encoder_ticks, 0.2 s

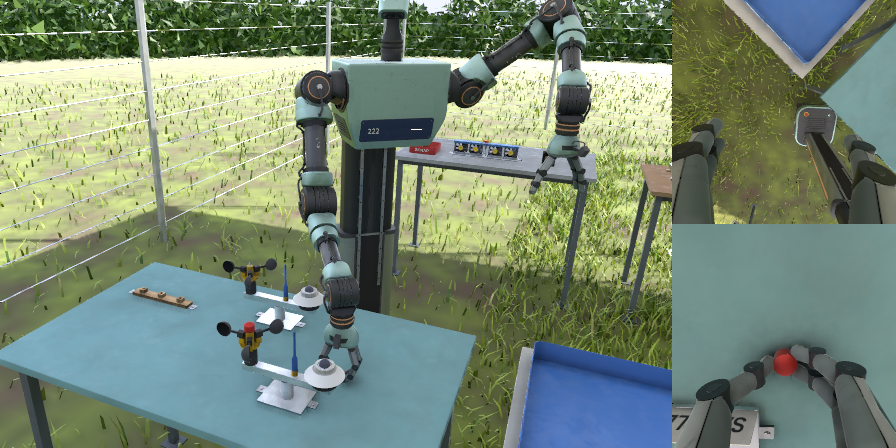R joints 18 4 54 4 -71 -58, 489 -272 20, 0 0 -100, 56 83 0, 15, tips 0 -17 145, 12 15 147, -12 15 147. L joints -21 136 122 120 -49 119, 411 362 452, 0 0 -100, 0 -100 0, 126, tips 0 75 145, 12 -74 147, -12 -74 147. Torso joints 929. Base. Camera 1599 -627 885, -89 27 -36, 28 96 2
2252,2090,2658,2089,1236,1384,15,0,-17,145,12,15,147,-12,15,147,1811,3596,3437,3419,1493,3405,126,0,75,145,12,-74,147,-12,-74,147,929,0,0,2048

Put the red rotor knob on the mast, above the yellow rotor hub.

2235,2092,2716,2090,1195,1387,1,0,-5,141,12,5,143,-12,6,143,1812,3595,3437,3418,1492,3406,126,0,75,145,12,-74,147,-12,-74,147,929,0,0,2048
